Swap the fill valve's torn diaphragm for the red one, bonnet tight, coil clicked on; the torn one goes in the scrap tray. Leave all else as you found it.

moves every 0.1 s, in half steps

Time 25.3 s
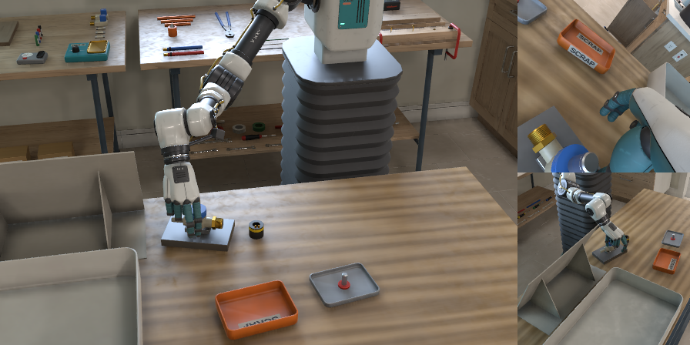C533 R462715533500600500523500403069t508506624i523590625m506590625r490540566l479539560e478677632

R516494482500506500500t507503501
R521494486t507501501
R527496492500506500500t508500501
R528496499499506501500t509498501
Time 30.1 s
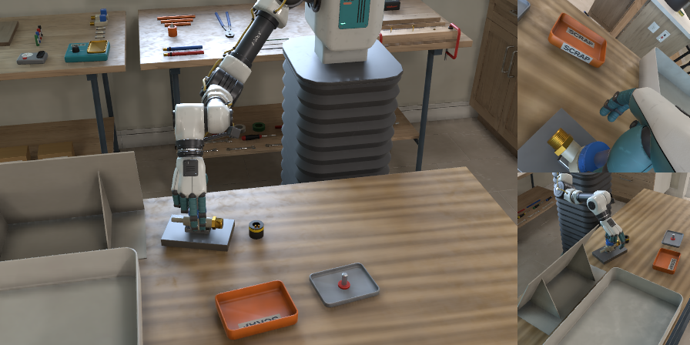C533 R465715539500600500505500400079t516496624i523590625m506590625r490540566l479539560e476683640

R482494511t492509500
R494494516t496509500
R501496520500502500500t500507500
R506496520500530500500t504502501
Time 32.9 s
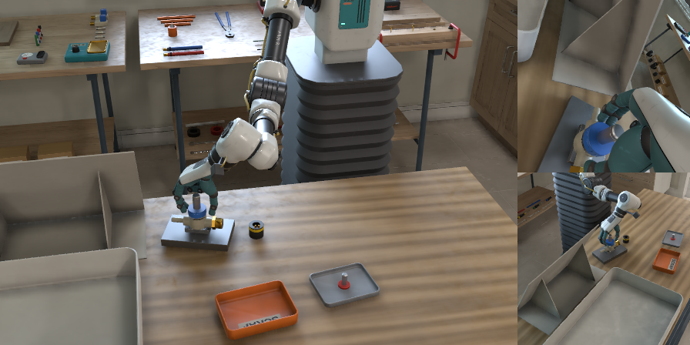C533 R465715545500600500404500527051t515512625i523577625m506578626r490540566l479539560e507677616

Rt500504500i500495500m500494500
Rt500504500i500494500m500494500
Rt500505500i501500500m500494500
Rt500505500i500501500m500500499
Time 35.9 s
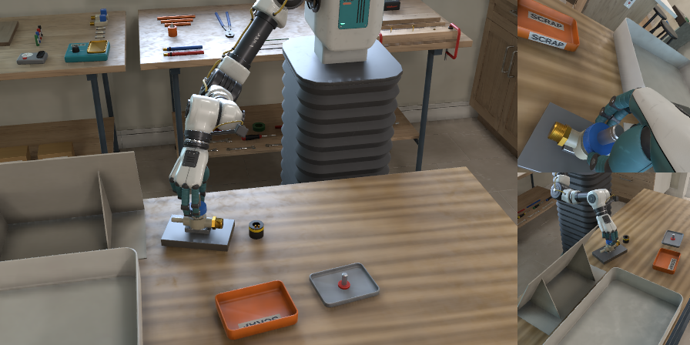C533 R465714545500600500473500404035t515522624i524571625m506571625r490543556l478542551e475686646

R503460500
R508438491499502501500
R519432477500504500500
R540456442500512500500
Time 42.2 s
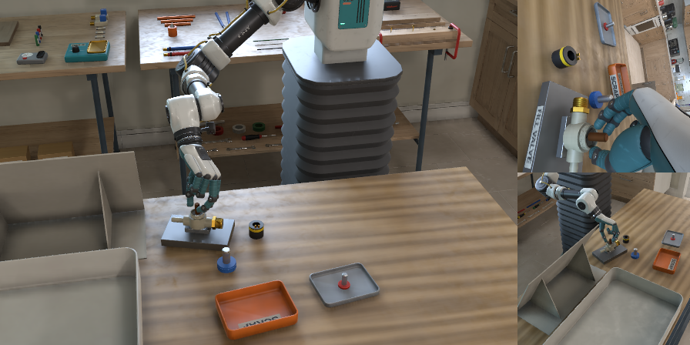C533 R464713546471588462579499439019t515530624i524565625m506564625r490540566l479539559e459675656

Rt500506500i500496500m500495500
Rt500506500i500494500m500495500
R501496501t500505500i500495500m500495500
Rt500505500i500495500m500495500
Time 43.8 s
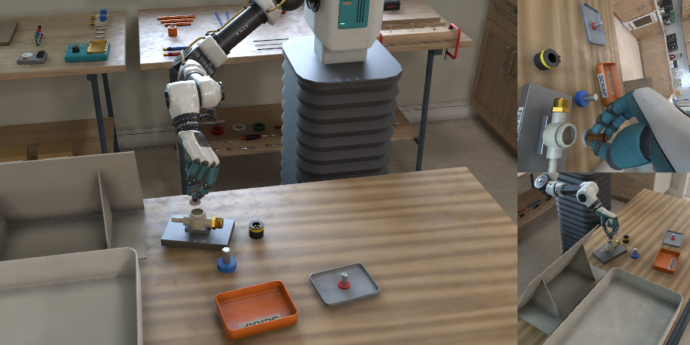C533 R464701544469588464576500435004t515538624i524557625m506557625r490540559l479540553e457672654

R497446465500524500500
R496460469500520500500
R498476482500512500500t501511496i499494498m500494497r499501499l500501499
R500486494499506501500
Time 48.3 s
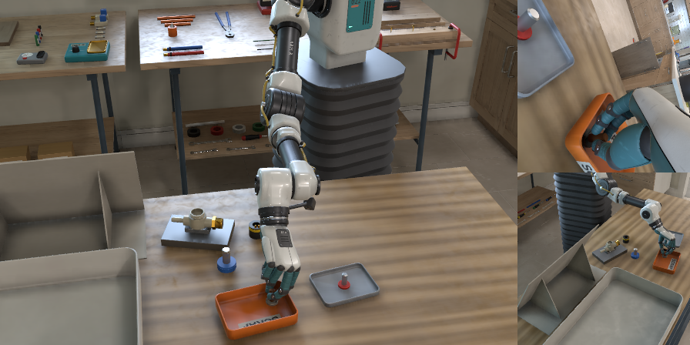C533 R507728489466592479549498413004t515538624i524557625m506557625r490543556l478542551e517677598

hold
hold
R499496504
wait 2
Rt501511497m500494498
hold
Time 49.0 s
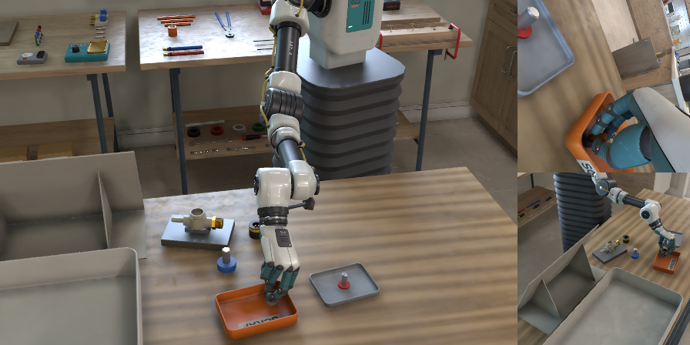C533 R507728489466592479549498413004t515538624i524557625m506557625r490543556l478542551e516677598

Rt501508497i499495498m500496498
Rt500503499i500499500m500498499
Rt500499500i500501500m500501500
Rt500497500i500504500m500503500
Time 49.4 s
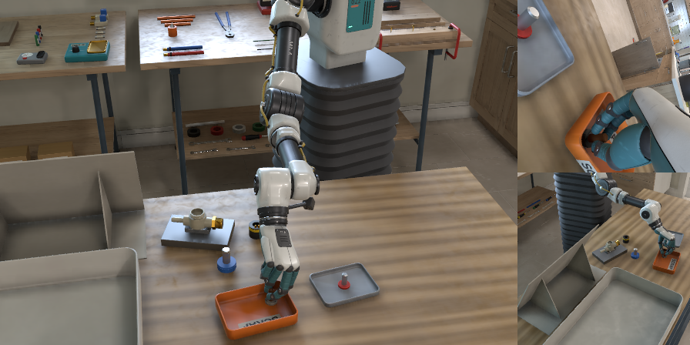C533 R507728489466592479549498413007t515536625i525558626m506558626r490543556l478542551e516677598

Rt500496500i500505500m500505500
Rt500489500i500512500m500512500r500498504l500498504
Ri499509500m500509500l500499503
Ri499505500m500505500r500498507l501498505
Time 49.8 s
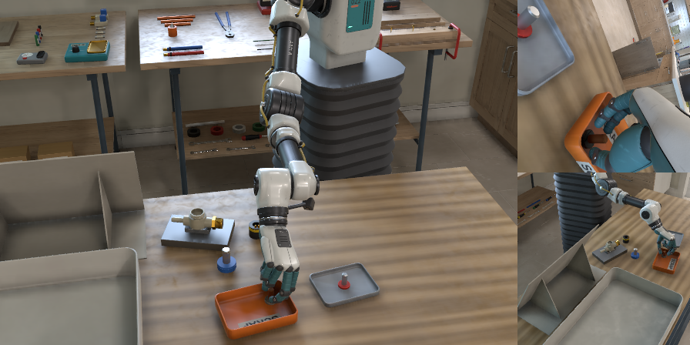C533 R507728489466592479549498413027t515527624i524569625m506569625r490541559l478540554e516677598

Rl500500503
Rr500500504l500500503
R500494503r500500502l500500502
R500480503r500500502
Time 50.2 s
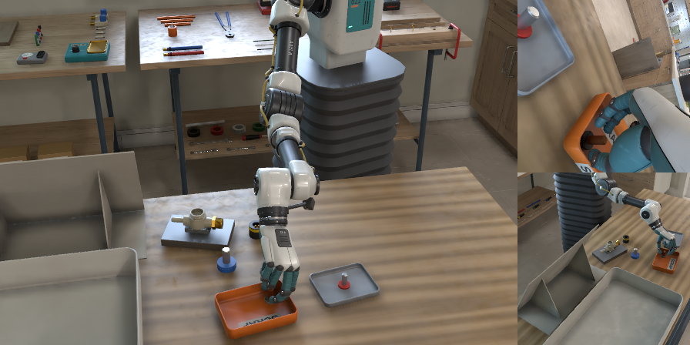C533 R507728489466592479549498413028t515526624i524569626m506569625r490540564l478540558e516677598

R502462504r500500502l501500501
R504436504500498500500l501500501
R512422508500494500500
R537426515497476503500l500499501
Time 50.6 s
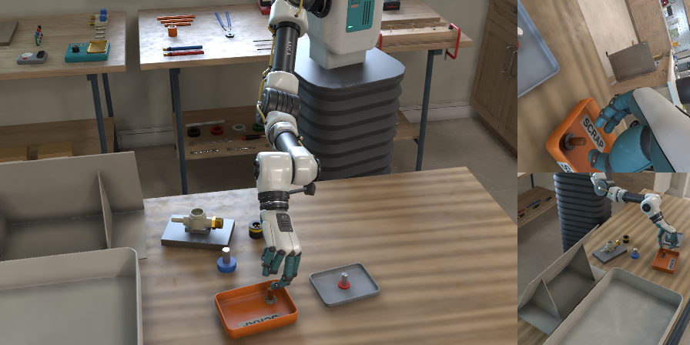C533 R508716489467592478551498414029t515525624i524569626m506569625r490540566l479540559e514677599

R569448528496458504500
R598474539495440506500
R613490542493430507500
R624500546493422507500
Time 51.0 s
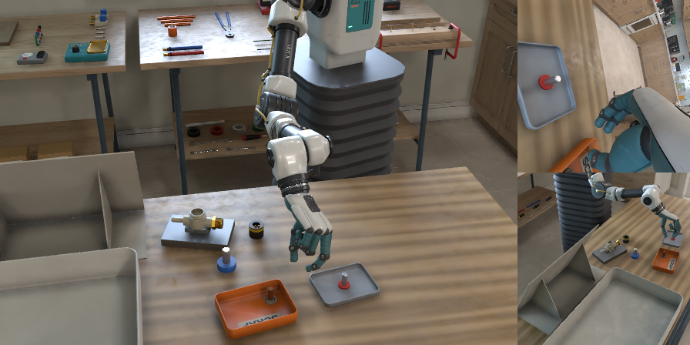C533 R527712495474589463580498440029t515525624i524569626m506569625r490540566l479539560e513682603

R622504545492422506500
R599514537493436505500
R575526528496452504500
R542536517499472501500
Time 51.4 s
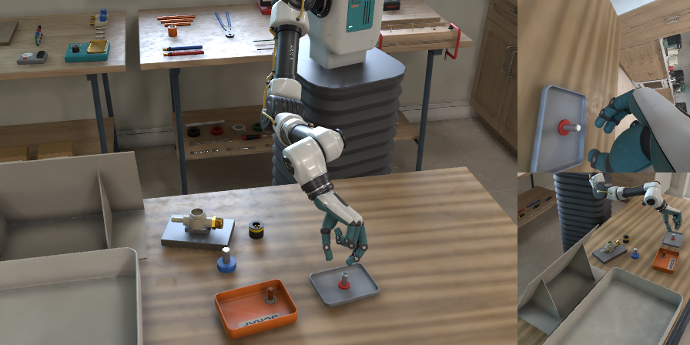C533 R545716501487587452597500475029t515525624i524569626m506569625r490540566l479539560e517685605

R519536509
R503524503
hold
hold
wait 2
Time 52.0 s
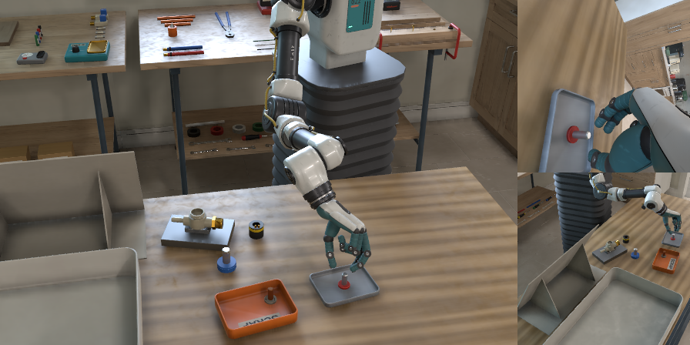C533 R546720501490587452598499478029t515525624i524569626m506569625r490540566l479539560e518686606

hold
hold
R503496503
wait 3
R501510501
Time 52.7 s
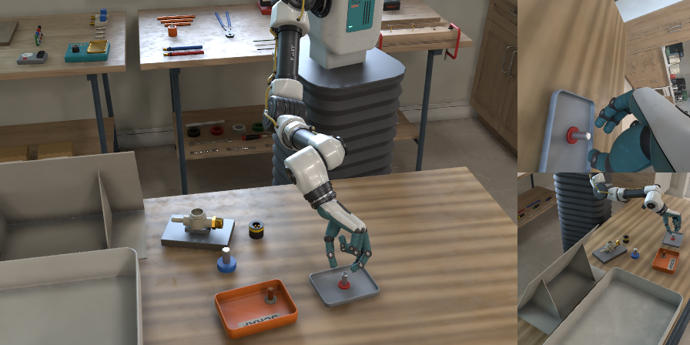C533 R546720501490587452598499478029t515525624i524569626m506569625r490540566l479539560e518686606

R503524503499500501500
R504536501
R504534501
R501520501
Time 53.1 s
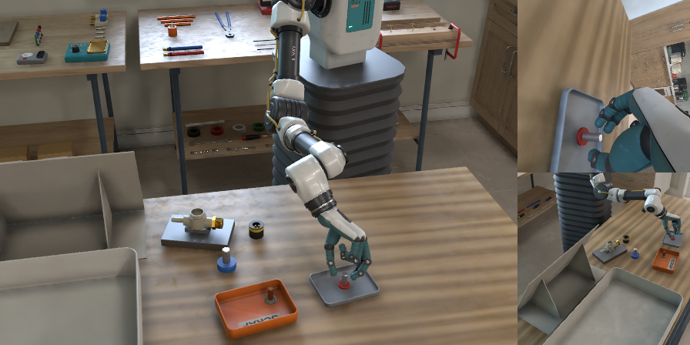C533 R546726501489587451598500478029t515525624i524569626m506569625r490540566l479539560e520686606

hold
hold
hold
Rt500505500i500494500m500495500
hold
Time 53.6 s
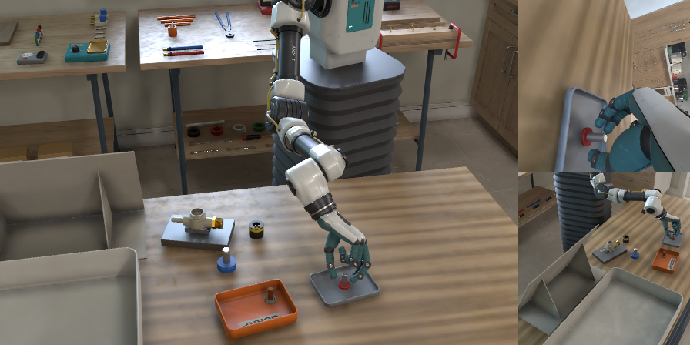C533 R546728501489587451598500478026t515526624i524567626m506567625r490540566l479539560e520686606

Rt500505500i500494500m500495500
Rt500505500i500494500m500495500
Rt500504500i500494500m500495500
Rt500505500i500494500m500494500
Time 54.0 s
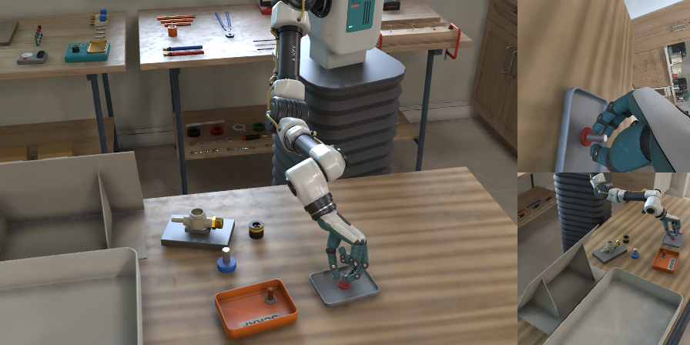C533 R546728501489587451598500478012t515533625i524559626m506560626r490540566l479539560e520686606

Rt500505500i500494500m500494500
Rt500505500i500493500m500494500
Rt500502499i500497499m500499499
Rt501508497i499496497m500497497r500500499l500500499
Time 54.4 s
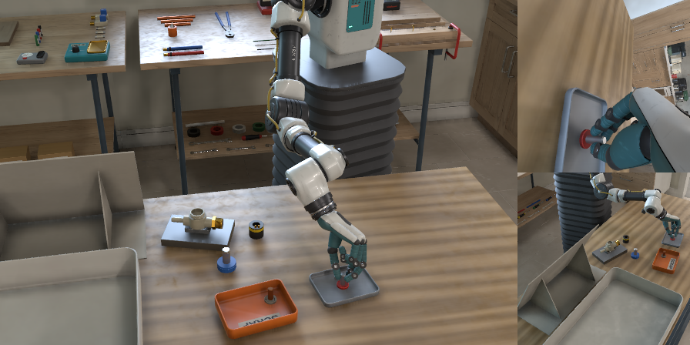C533 R546727501489587451598500478006t515534625i525554627m507556626r490540566l479539560e520686606

Rt501514495i498495496m499495496r500500497l501500497
Rt502514495
R503494503t502511497i498495498m500496499r500500497l501501497
R503480503r500500497
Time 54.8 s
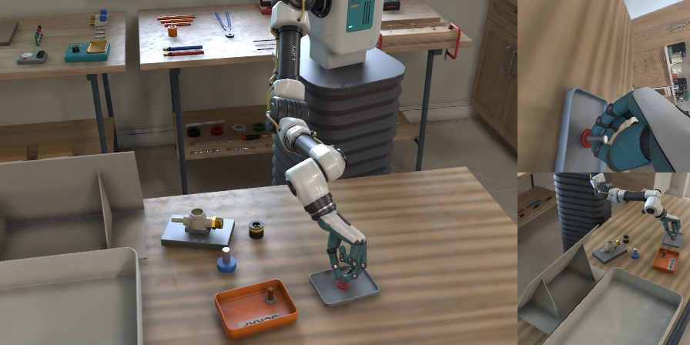C533 R546728501489587451598500478004t515537624i524555625m506556625r490540563l479539556e520686606

R503460503i499493498m500495498r500500497l500500498
R500430503r500500497l500500498
R496408504m499494497r500500497l500500498
R481396512500502500500t501511496l500501498
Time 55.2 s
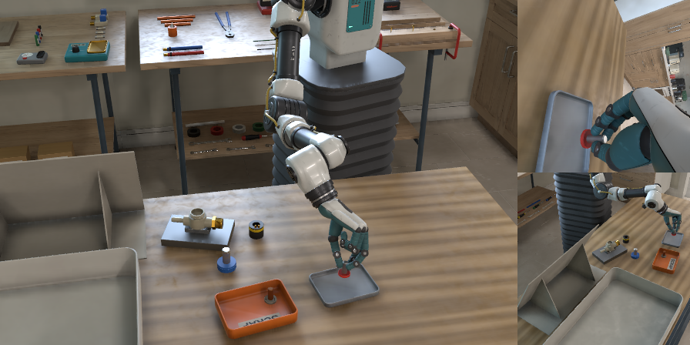C533 R546717501489586451598500478004t515536624i525555626m506556625r490540559l479540554e518685605

R460400520500506500500t501512496r500501498l500501498
R431418534501510501500t502513495i497492497m500494497
R407436545500512500500t502513495m500493497r499501498l500501499
R390450554500512500500r499501499
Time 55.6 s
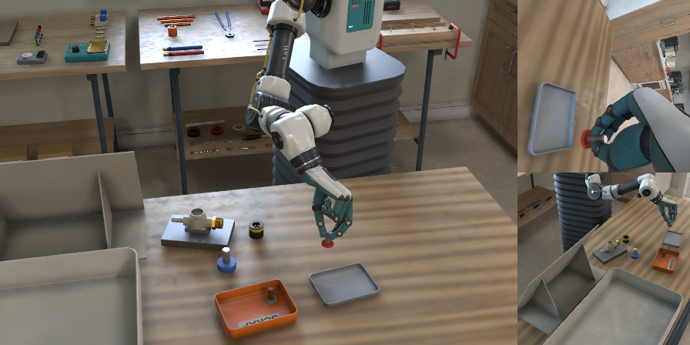C533 R534701506486586452596500472004t515537624i524555626m506556625r490541557l479541552e504684607

R388454554501514499500l500501499
R395456552503514500500r500502499
R407462548501512499500
R431470537500508500500
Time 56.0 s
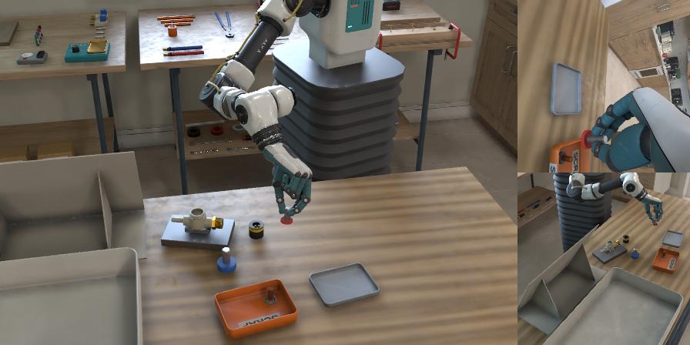C533 R514693516482587453593500464004t515537624i523555626m506556625r490543556l478542551e475673617

R454478526
R479486514500502500500
R493494505
hold
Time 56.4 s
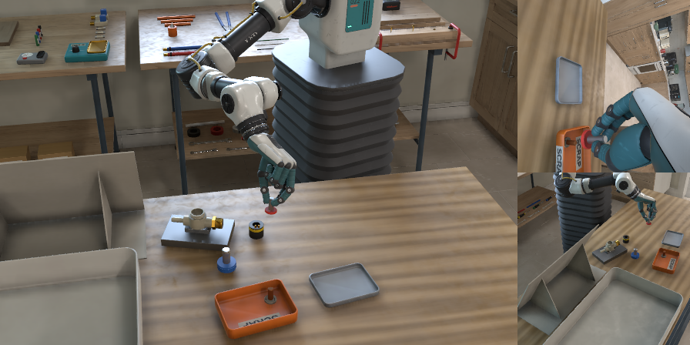C533 R508691519481587454593500462004t515537624i523555626m506556625r490543556l478542551e464663621

hold
R501496501
B499500496
B498501482
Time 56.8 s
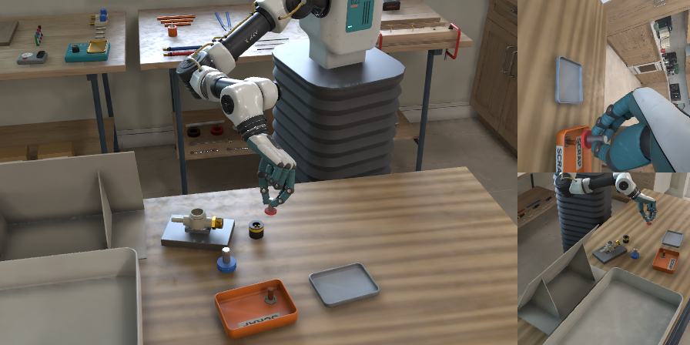C533 R507691519481587454592500462004t515537624i523555626m506556625r490543556l478542551e464663621

B496502464
B494503448
R500494506500500500500 B492503439
B492504436
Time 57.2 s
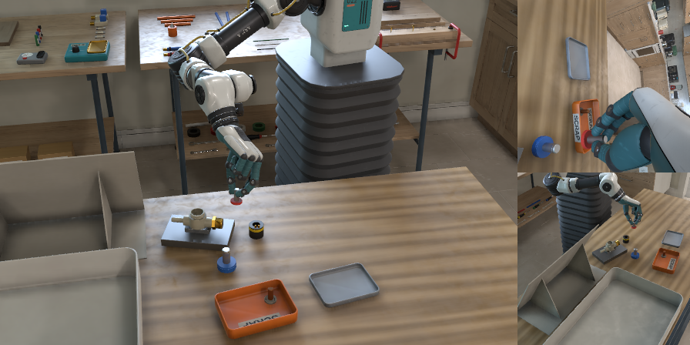C533 R485691531475587457587500450004t515537624i523555626m506556625r490543556l478542551e456663638

B493504442
B495503452
B497501470
hold
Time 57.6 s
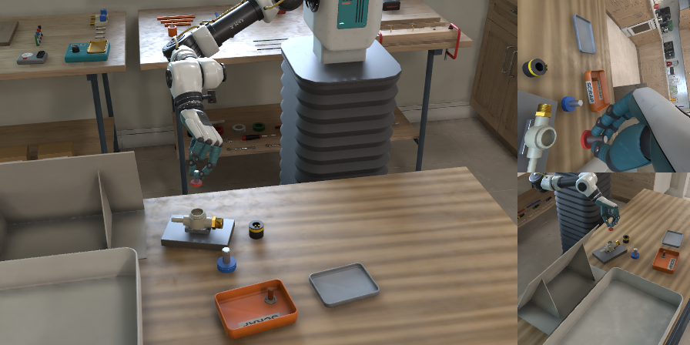C533 R465690546470587460579500439004t515537624i523555626m506556625r490543556l478542551e451663655

Rt501513496m500494498
hold
hold
hold
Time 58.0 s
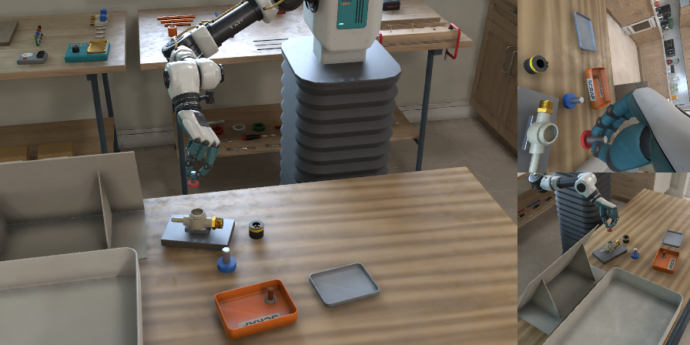C533 R464691546469587461579500438004t515536624i523555626m507556625r490543556l478542551e451663656

hold
hold
hold
R503508500
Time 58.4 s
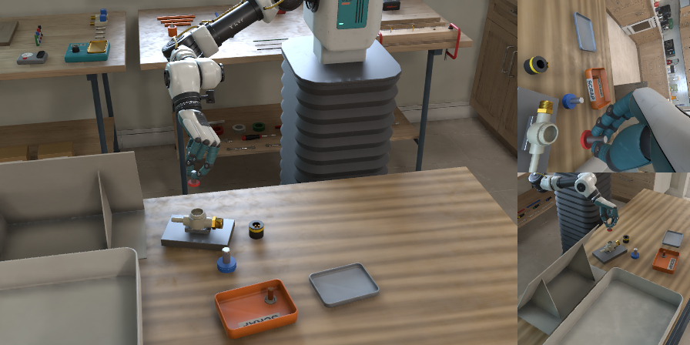C533 R464691546469587461579500438004t515536624i523555626m507556626r490543556l478542551e451663656

R503520500
R504538501
R503548503
R503546503
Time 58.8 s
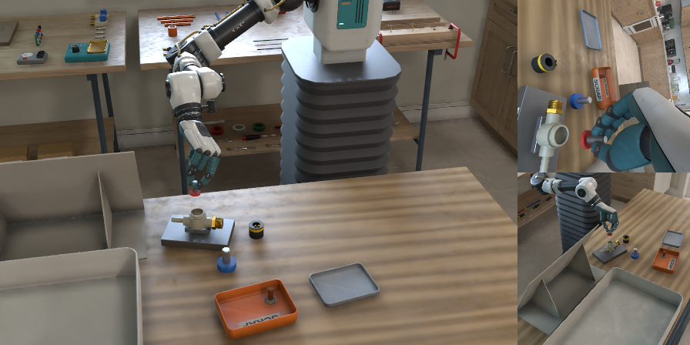C533 R465699546469587461579500438004t515536624i523555626m507556626r490543556l478542551e453667656

R501532501
R503516500
hold
hold
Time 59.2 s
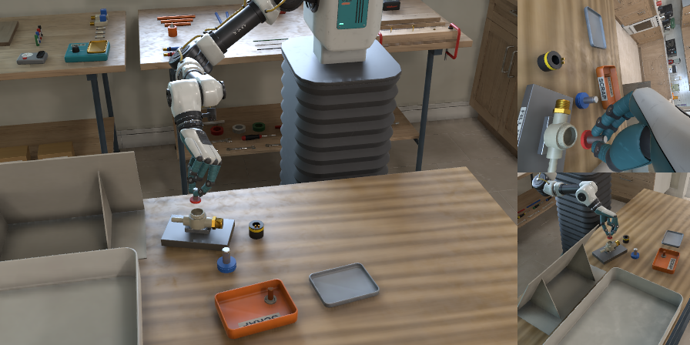C533 R465702546469587461579500438004t515536624i523555626m507556626r490543556l478542551e455671656

hold
R501508501503500497500
R500522500504500493500
R501532499505500488500
R501530499505500488500
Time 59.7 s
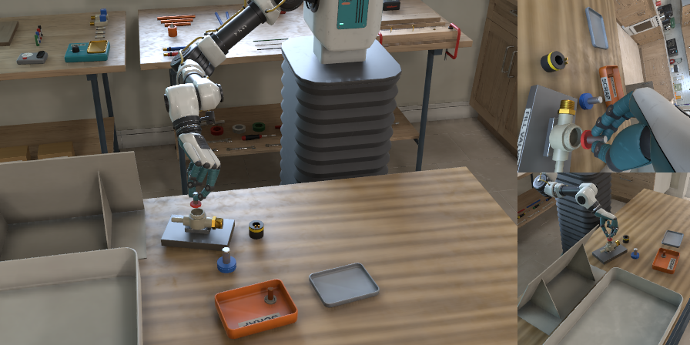C533 R465706546473589463579498438004t515536624i523555626m507556626r490543556l478542551e456672656

R503518500
hold
hold
R503496503
Ri499493497m499493496
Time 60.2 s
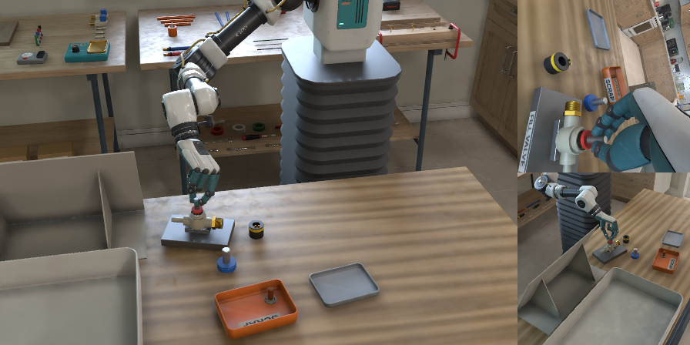C533 R465709545476590464579497438004t515536624i523555626m507556626r490543556l478542551e457673655

hold
hold
R501500501
R501504501
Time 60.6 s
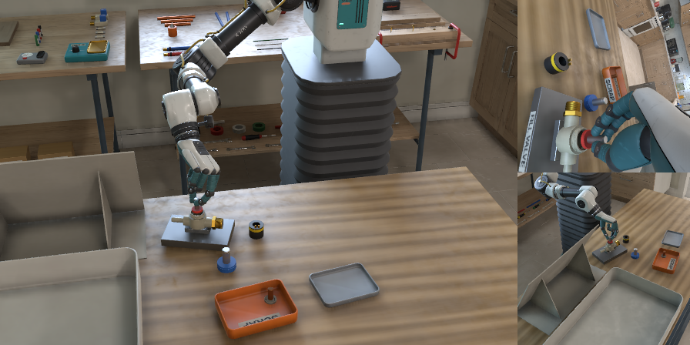C533 R465709546476590464579497438004t515536624i524554625m506555625r490543556l478542551e457673655

R501508501
R501508501
R503508503
R503506503
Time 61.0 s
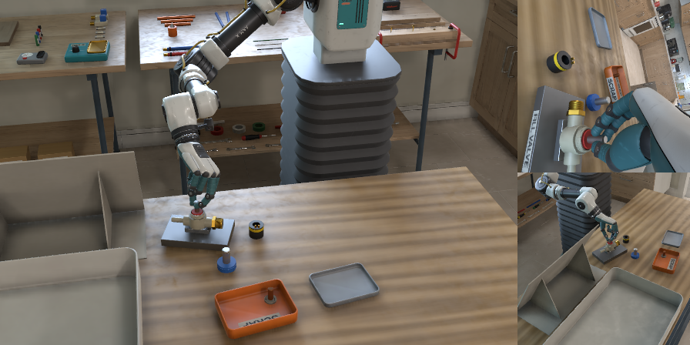C533 R465711546476590464579497438004t515536624i524554625m506555625r490543556l478542551e458675655

R501506501
R501506501
R503504500
hold
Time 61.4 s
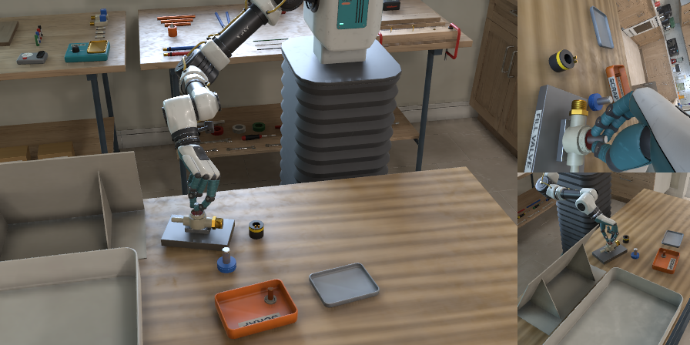C533 R465713545476590464579497438003t514536624i524554625m506555625r490543556l478542551e459675655

R501496501
hold
hold
hold
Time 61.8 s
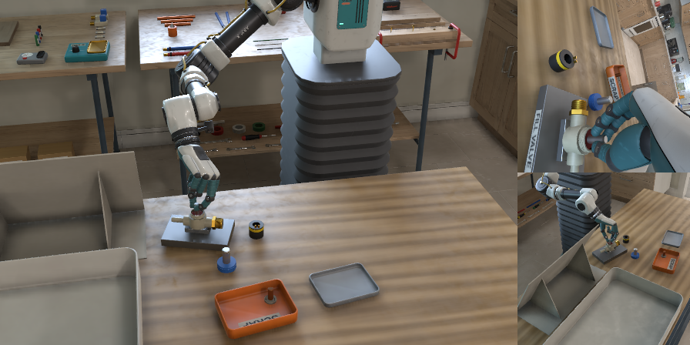C533 R465713545476590464579497438004t514536624i524554625m506555625r490543556l478542551e459675655

hold
hold
Rt501509497i499496498m500496498
R501494501t500502500i500499500m500499500
R503492503t500498500i500501500m500501500
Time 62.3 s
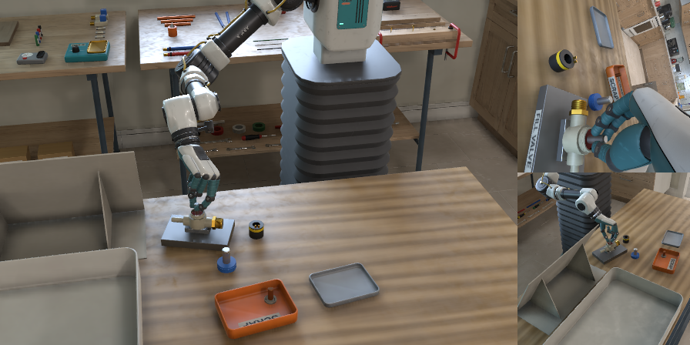C533 R465713546476590464579497438005t514536624i524555625m506556625r490543556l478542551e459675655

R503490503t500496500i500503500m500503500
R501480501t500494500i500508500m500507500r500499501l500500501
R503468500500502500500t500482500i500520500m500520500r500498503l500498504
R508452491501510496500t501483500i500520500m500519500r500497504l500499503
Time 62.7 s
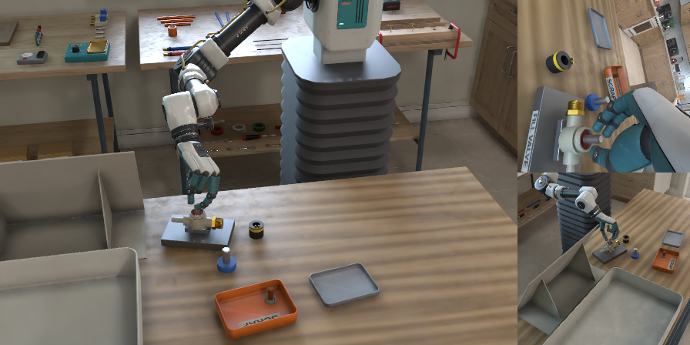C533 R465710546476590464578497438024t514527625i524565626m506566625r490542557l478541552e458674655

R515450481502524491500i499514500r500499506l501498505
R525464461505546483500l501500503
R533488446509566476500r500500502l500500503
R540504436512576473500r500500502l500500502
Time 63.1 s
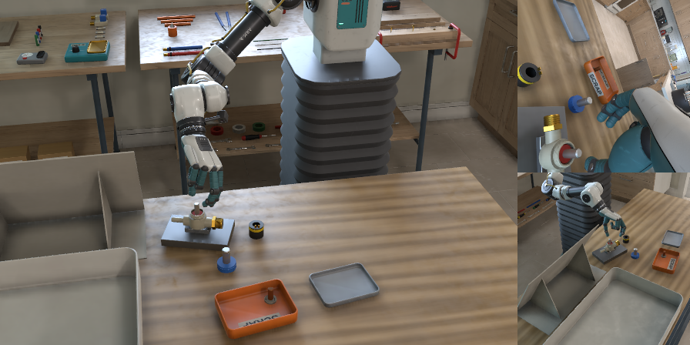C533 R468704540477594474559492420049t515515624i524579626m506579625r490541563l478540557e466679647

R543508433512580473500r500500502
R541508435510580474500r500500502
R540506436509582473500r500500502l500500501
R539506438509580473500
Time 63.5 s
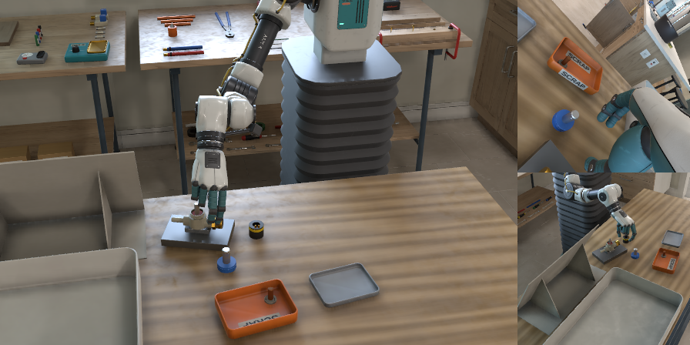C533 R476706527486599491509492401049t515515624i523579626m506579625r490540565l478540558e489685631

R537508439509578476500
R531522452508564480500l501499501
R524536465505548486500
R512546484504526493500
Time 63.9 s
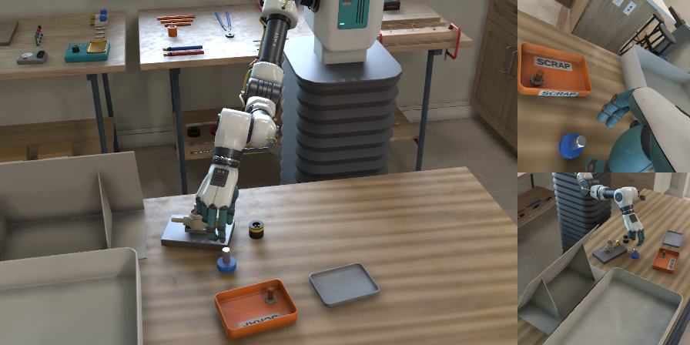C533 R482710518500600500466500406049t515515624i523579626m506579625r490540566l479539560e505679618

R505540494
R501526501
R502508504499500501500
hold
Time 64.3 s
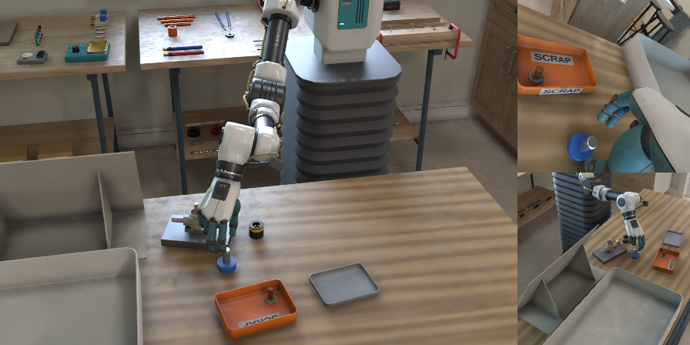C533 R483717517501600501461501408049t515515624i523579626m506579625r490540566l479539560e507679617

hold
hold
R501512501
R501528501
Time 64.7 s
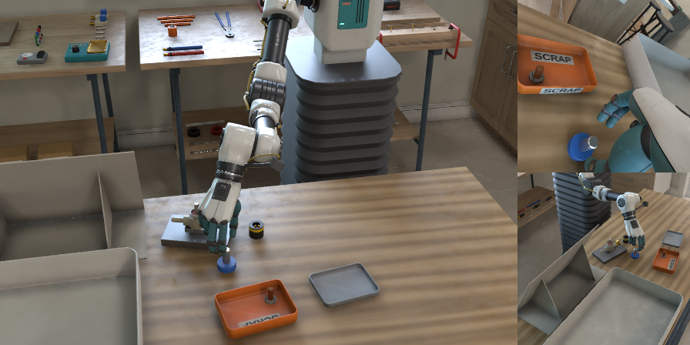C533 R483718517500600501461501408049t515515624i523579626m506579625r490540566l479539560e507679618

R501552501
R500564503499500501500
R502562504
R502546504
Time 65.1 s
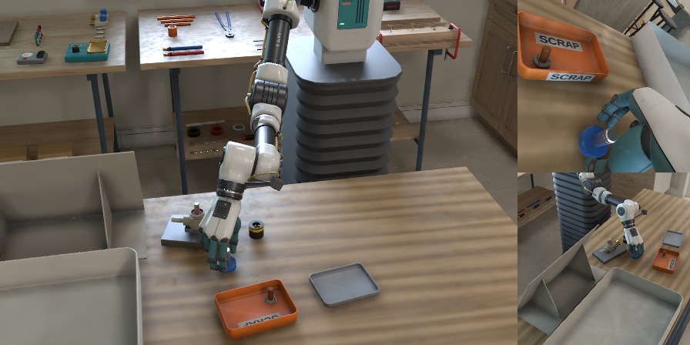C533 R482730517500600500461500408049t515515624i523579626m506579625r490540566l479539560e508680618

R503522503
hold
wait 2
Rt500505500i500495500m500495500
hold
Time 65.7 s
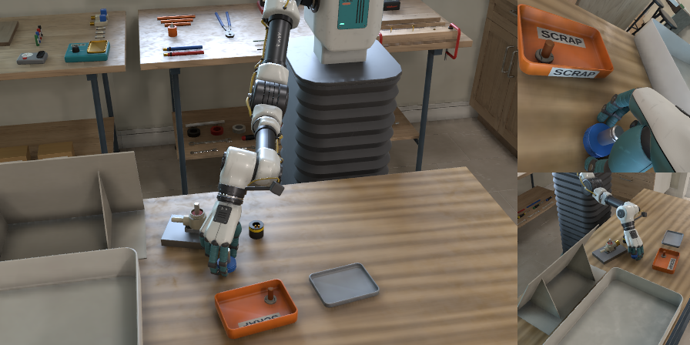C533 R483732517500600500461500408047t515516624i523577626m506578625r490540566l479539560e508680618

Rt500505500i500495500m500495500
Rt500504500i500495500m500495500
Rt500499500i500495500m501500500
Rt500501500i500499500m500499500
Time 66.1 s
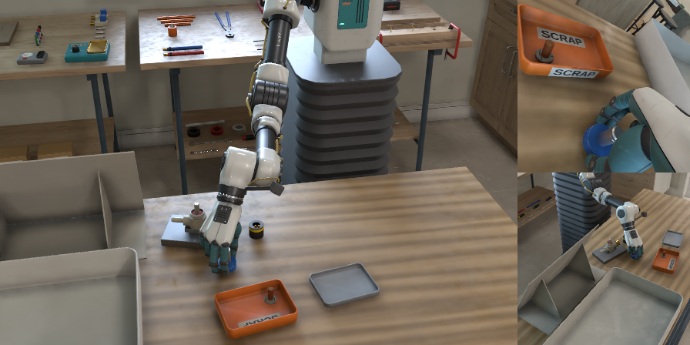C533 R483732517500600500461500408039t515518625i524571626m506573625r490540566l479539560e508680618

Rt501518496i499493498m500492497r500500498l500501498
Rt503534490i498486496m499484495r500500497l500500497
Ri498485496r500500497l501500497
Rt503531490i498483496m500484495r500500497l501500497
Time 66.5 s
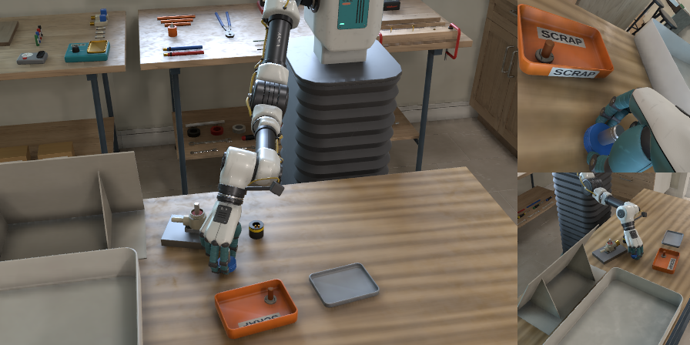C533 R483732517500600500461500408035t516522624i523571625m506572625r490540563l479539557e508680618

R500488503r500500497
R500474503t502531490r500500497l500500498
R500448503r500500497l500500498
R503424503
